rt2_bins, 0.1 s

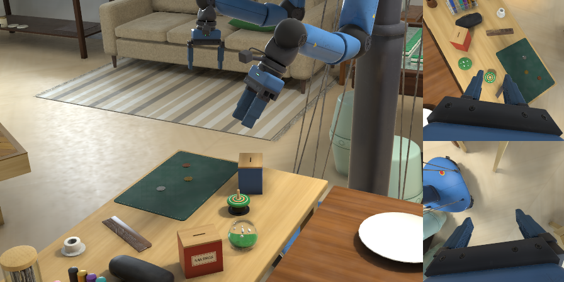R 440 -208 197, 11 8 -99, 98 -16 9, 94. L 562 414 255, 55 0 -84, 1 -100 0, 44. Base. Camera 1038 1546 768, -30 -86 -42, -94 35 -5

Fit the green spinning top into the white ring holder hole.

0 128 128 122 128 128 128 0 128 128 122 128 128 128 135 128 128 128
